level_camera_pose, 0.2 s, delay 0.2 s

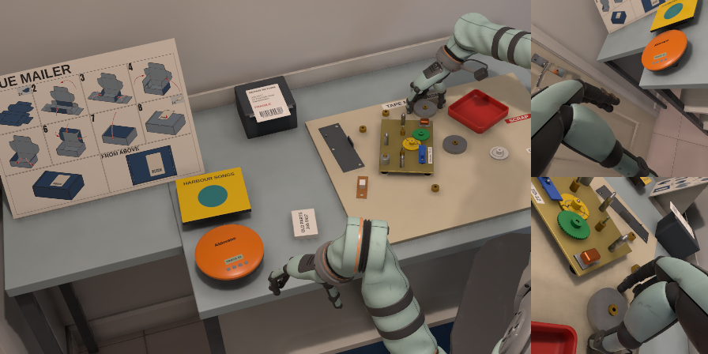R 267 1200 1368, 0 100 0, -99 0 -17, 40, tips 13 3 104, 13 74 105, 5 37 56. L -16 1028 740, 0 100 0, 92 0 -40, 81, tips 13 10 103, 18 -89 104, 3 -89 105. Base. Camera 1222, -6 71 70, 100 8 0
R567800592500600500401500483040t500500500i500500500m500500500 L496757435500600500592500460081t500500500i500500500m500500500 B500500500

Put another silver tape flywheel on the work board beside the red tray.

R567798592500600500401500484038t500504500i500501500m500500505
